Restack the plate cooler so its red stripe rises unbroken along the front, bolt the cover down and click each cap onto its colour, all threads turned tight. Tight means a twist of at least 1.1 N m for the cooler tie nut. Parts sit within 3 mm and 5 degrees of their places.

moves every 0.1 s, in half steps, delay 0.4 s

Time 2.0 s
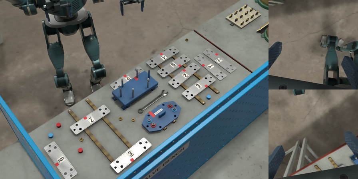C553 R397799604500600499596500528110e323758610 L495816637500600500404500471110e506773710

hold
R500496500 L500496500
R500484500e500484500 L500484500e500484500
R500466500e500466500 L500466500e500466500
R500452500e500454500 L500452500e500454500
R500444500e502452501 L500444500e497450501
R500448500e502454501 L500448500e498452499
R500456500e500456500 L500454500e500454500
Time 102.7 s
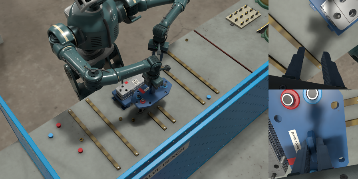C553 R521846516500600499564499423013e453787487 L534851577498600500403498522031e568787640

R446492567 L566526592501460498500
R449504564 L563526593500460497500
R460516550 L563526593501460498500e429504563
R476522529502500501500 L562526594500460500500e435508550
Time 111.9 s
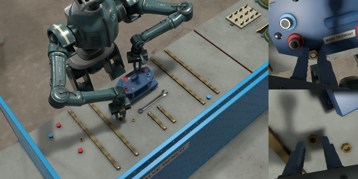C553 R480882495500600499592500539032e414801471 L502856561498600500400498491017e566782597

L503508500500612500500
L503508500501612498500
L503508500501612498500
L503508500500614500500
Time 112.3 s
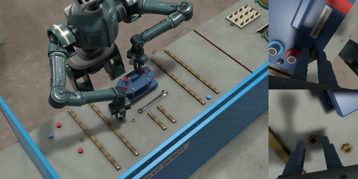C553 R480882495500600499592500539032e414802471 L502856561498600500423499564017e566781597

L503508500500614500500e497494497
L503508500501612498500e498492493
L503508500501612498500e500494494
L503506500500612500500e497496497
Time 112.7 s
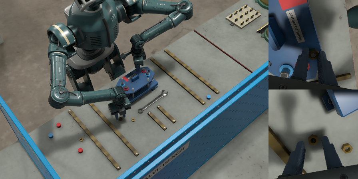C553 R480882495500600499592500539032e414802471 L502856561498600500492500600017e566779596

L503506500500612500500
L503506500500612500500
L503506500500612500500
L503506500500614500500e497494495
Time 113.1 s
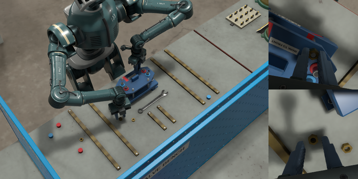C553 R480882495500600499592500539032e414801471 L502856561498600500565501576017e565778596

L503506500500612500500
L503506500500612500500
L503506500500612500500
L503506500500606500500
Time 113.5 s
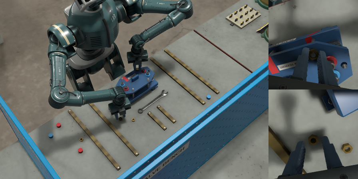C553 R480882495500600499592500539032e414802471 L502856561498600500600502508017e565777596

L503506500500570500500
hold
hold
hold
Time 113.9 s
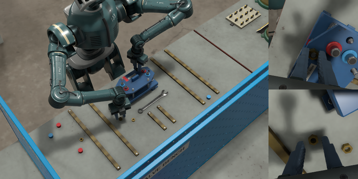C553 R480882495500600499592500539032e414801471 L502856561498600500576502435017e565776596

L503506500501502498510
L503504500501502498508
L503504500500500500500
hold
L500498500500476500500
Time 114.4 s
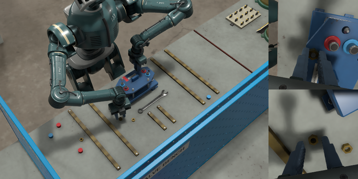C553 R480882495500600499592500539032e414801471 L502856561498600500561501420017e565776596

L500498500498434499500e497496500
L500496500498400499500
L500494500500390500500
L500494500500388500500e502500501
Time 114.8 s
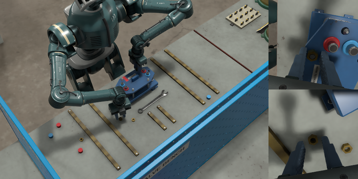C553 R480882495500600500592500539032e414801471 L503856561498600501560502420025e565776595

L500498500500386500500
L499498502500386500500
L499496502500386500500e502502501
L500496500500388500500
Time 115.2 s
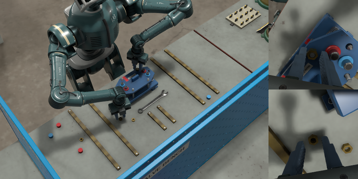C553 R480882495500600500592500539032e414802471 L503855561498600500595502468025e565776596

L498498499500386500500e498498499
L500500500500388500500
L500500500500388500500
L500500500498386499500e500502500
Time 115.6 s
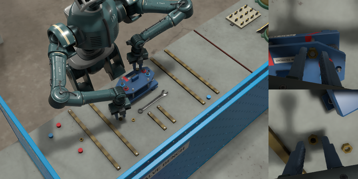C553 R480882495500600500592500539032e414802471 L503855561498600501589501546025e565776596

L500500500500386500500
L500500500500388500500
L500500500500386500500e501502498
L500500500500388500500
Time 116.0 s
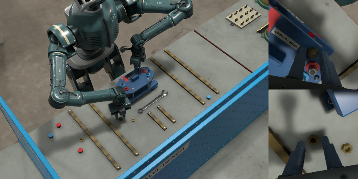C553 R480882495500600500592500539032e414802471 L502854561498600500528500596025e565777597

L500500500500388500500
L500502500500386500500e500504500
L500502500500386500500
L500502500500388500500
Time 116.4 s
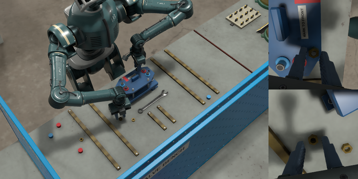C553 R480882495500600500592500539032e414802471 L502854561498600500450499587025e565777597

L500502500500388500500e500504500
R500504500 L500504500500386500500
R500514500 L500504500500386500500
R500520500 L500504500500386500500
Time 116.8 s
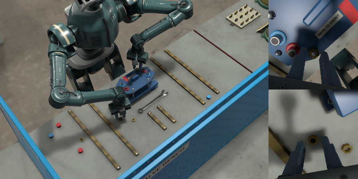C553 R480882495500600500592500539032e414802471 L502855561498600500403498524025e566778597

R500520500500502500500 L500504500500386500500e501506498
R500514500 L500504500500410500500
L500502500500454500500
hold
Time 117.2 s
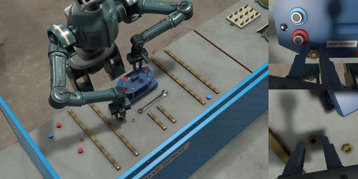C553 R480883495500600499592500539032e414802471 L502855561498600500415499447025e566780597

hold
R500500500498500499469 L500500500500502500475
hold
R500500500
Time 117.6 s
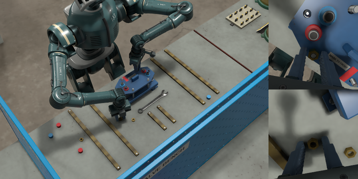C553 R480886495500600499593500538032e414803472 L502856561498600501461500408025e566781597

hold
hold
hold
L500500500500524500500
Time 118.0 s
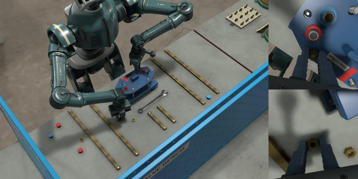C553 R480886495501600499593500538020e414803472 L502856561498600500461500408017e566781597

L500500500500566500500
L500500500500600500500
L500500500500612500500e495488496
L502500501500614500500
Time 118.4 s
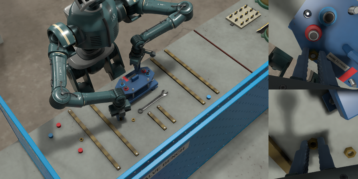C553 R480886495501600499593500538017e414803472 L502856561498600500460500408017e566781597

L502500501500612500500
L502500501500612500500
L502500501500614500500
L502500501500614500500e497488500
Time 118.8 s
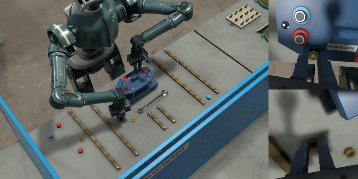C553 R480886495501600499593500538017e414804472 L502856560498600500410499455017e566780596

L502500501500614500500
L503500503501614498500
L503500503501614498500
L504500501500614500500e497492500
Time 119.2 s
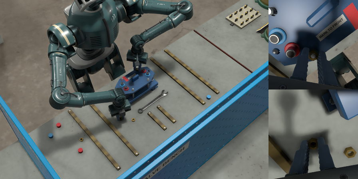C553 R480886495501600499593500538017e414804472 L502856560498600500406498533017e566779596

L504500501500614500500
L504500501501612498500
L504500501501612498500
L504500501501614498500e500492497
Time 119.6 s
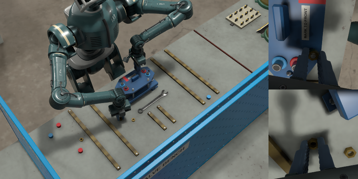C553 R480886495501600499593500538017e414804472 L502856561498600500460499592017e565778596

L504500498500614500500
L504500498500614500500
L504500498498612499500
L504500498498614499500e496490499
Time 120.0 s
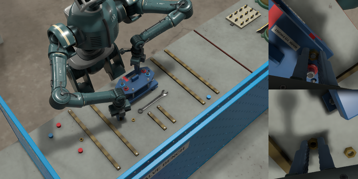C553 R480886495501600499593500538017e414804472 L502856561498600500538500593017e565777596

L504500498500614500500
L504500498500614500500
L503500497500614500500
L501500498500612500500e497492497
